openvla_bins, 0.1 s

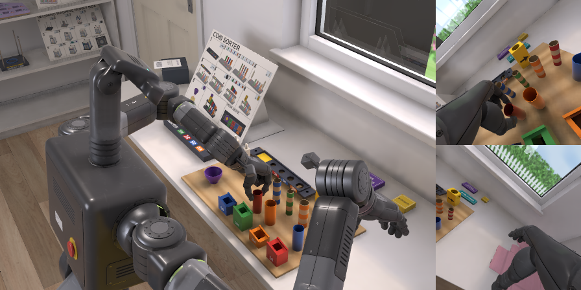R 291 181 1004, 3 83 55, 85 -31 43, 96, tips 15 -12 123, 21 106 124, 4 106 125, -13 107 122, -28 104 102. L 113 139 1451, 3 84 55, -85 31 -42, 12, tips 15 -26 124, 15 -62 125, 7 -44 72, -10 -40 64, -21 -39 58. Base. Camera 985, -3 -83 -55

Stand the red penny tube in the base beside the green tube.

128 128 128 128 128 128 255 128 128 128 128 128 128 128 128 128 128 128 128 128 128 128 127 123 126 128 128 128 0 128 130 129 128 126 129 128 128 127 128 128 127 128 128 127 128 128 128
